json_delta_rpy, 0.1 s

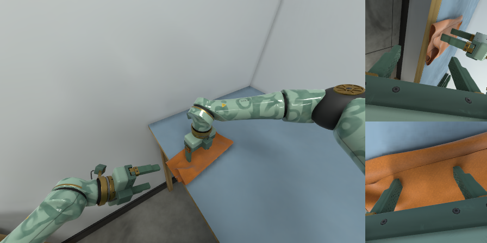R 492 -85 835, 0 -1 -100, 56 -83 1, 89. L 387 90 858, 42 -75 -50, 24 -44 86, 84. Base. Head -3 43. Camera 183 -5 1298, 73 -4 -68, -5 -100 0

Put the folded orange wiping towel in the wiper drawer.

{"right": {"position": {"x": -3.8, "y": 2.5, "z": -1.0}, "rotation": {"roll": 0.0, "pitch": 0.0, "yaw": -0.5}}}
